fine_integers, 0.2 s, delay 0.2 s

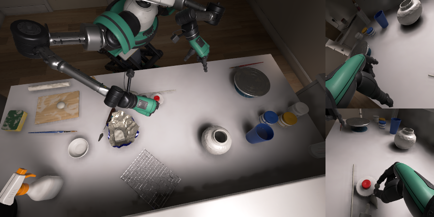R 425 -318 49, -14 47 -87, 97 23 -4, 4, tips 15 33 124, 16 61 125, 6 44 73, -10 40 64, -21 39 58. L 494 -52 116, 0 0 -100, -100 0 0, 72, tips 15 12 123, 16 -106 124, 6 -44 74, -10 -40 66, -21 -39 60. Camera 650 -579 708, -23 36 -90, 82 57 2
42485,-31755,4920,-16818,-20939,-4022,387,1485,3331,12406,1550,6081,12499,622,4354,7258,-983,3994,6439,-2097,3925,5837,49391,-5178,11617,22231,-22185,-43,7187,1516,1230,12299,1552,-10554,12378,611,-4359,7416,-1015,-3989,6582,-2111,-3898,5985

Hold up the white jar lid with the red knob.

48863,-26041,4030,-16885,-20888,-4146,178,1484,3492,12364,1534,5954,12456,614,4332,7258,-989,4001,6406,-2065,3927,5841,49390,-5188,11630,22222,-22184,-37,7186,1511,1201,12309,1570,-10571,12419,610,-4358,7405,-1023,-3995,6573,-2105,-3811,6005
